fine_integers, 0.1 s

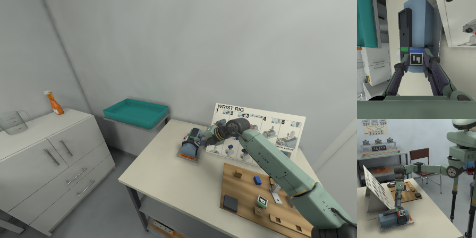R 745 107 902, 27 61 -74, 0 -77 -64, 31. Base. Camera 239 33 1360, 79 31 -53, 37 -93 0
74465,10744,90186,-24284,1241,-3400,3087,0,0,0

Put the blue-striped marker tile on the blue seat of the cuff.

74465,10745,90086,-24210,1267,-3350,4106,0,9,6
